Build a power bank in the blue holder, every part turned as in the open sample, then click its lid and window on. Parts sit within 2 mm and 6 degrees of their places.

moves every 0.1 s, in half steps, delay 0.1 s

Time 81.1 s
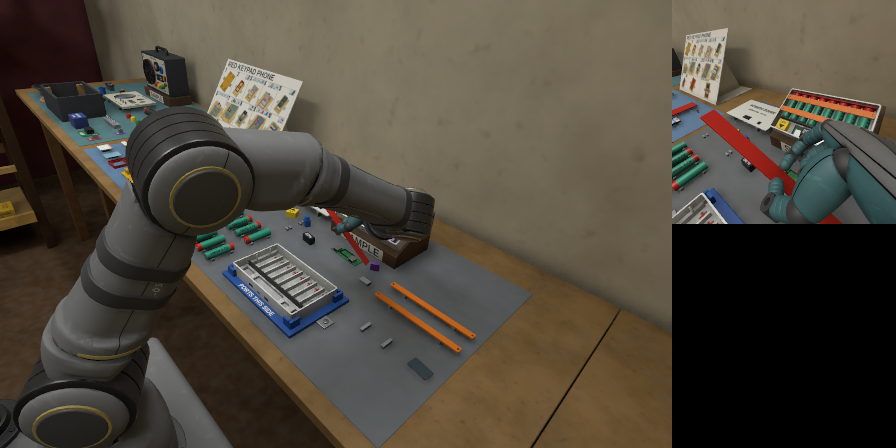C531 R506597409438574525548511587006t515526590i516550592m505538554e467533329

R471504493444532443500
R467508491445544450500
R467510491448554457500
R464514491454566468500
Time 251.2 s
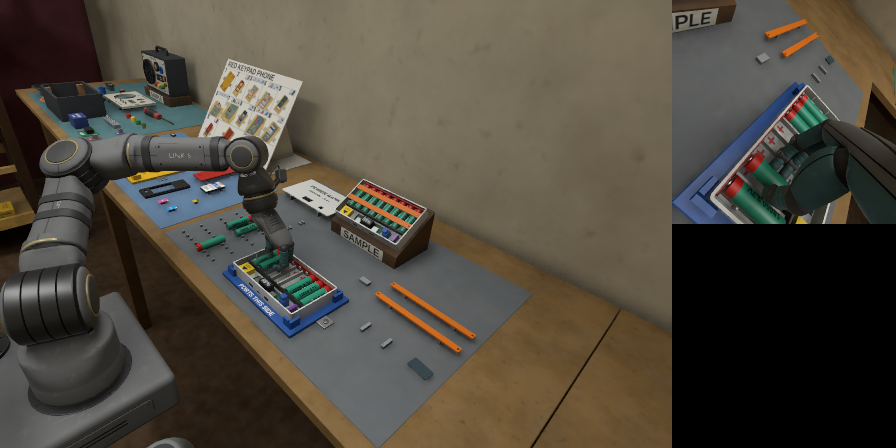C531 R476618410484597519566525429015t512524604i520551605m505551606e387577417

Rt500498500i500503500m500503500
Rt500497500i500503500m500503500
hold
hold
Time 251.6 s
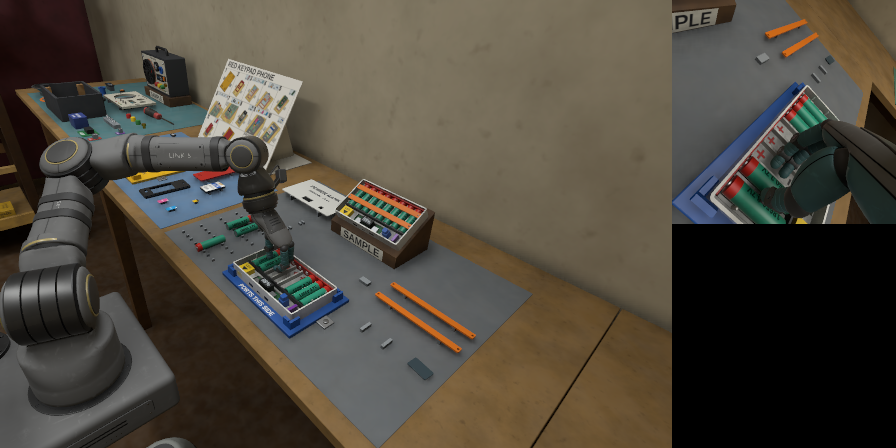C531 R476618410484597519566525429020t512522604i520554605m505554606e387577417

R502496499
R502492499
R503484497t500501500i500501500m500502500
R503478497
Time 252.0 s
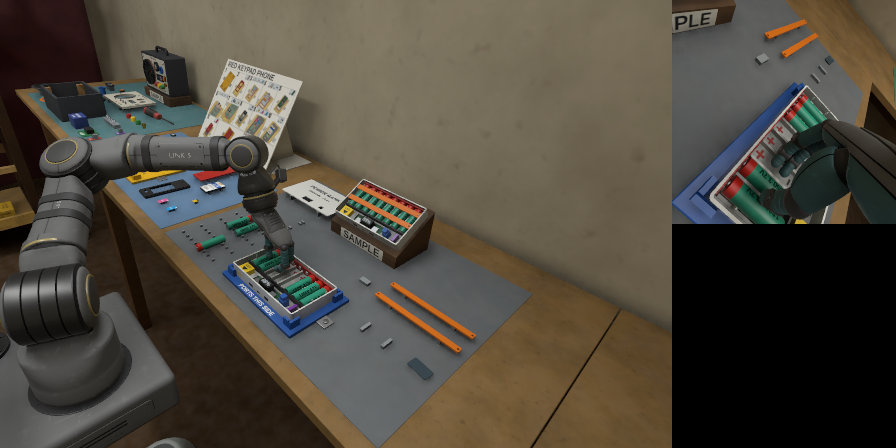C531 R476618410484597519566525429023t512520604i520555605m505555606e387576417

R503470497t501502500
R502468499t501501500
R502476499
hold
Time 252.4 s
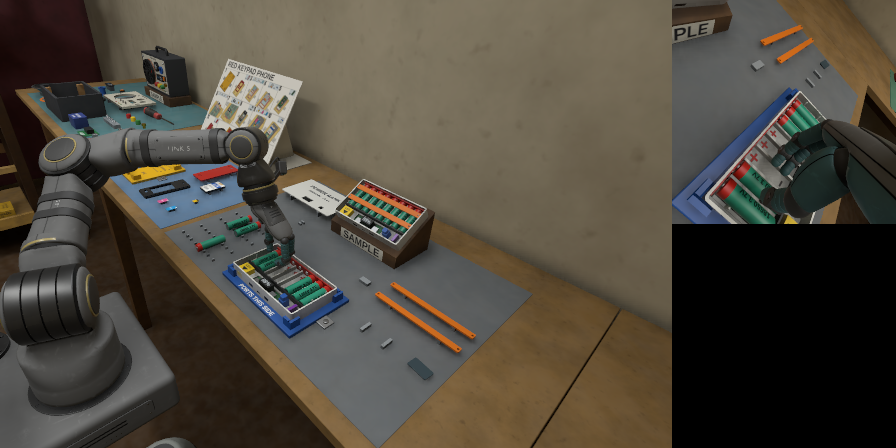C531 R477613410484597519566525429022t512522604i520556605m505557606e388575416

hold
hold
R503488503504488505500
R502474509508472509500
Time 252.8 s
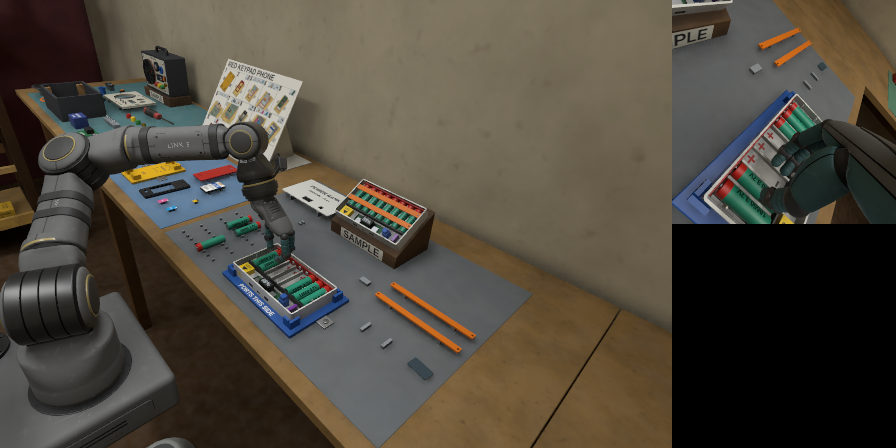C531 R477612410484597519566525429022t512522604i520556605m505557606e388574416

R503458516512454514500e514452473
R504450523510440515500
R505444527509430514500
R503442531506424510500
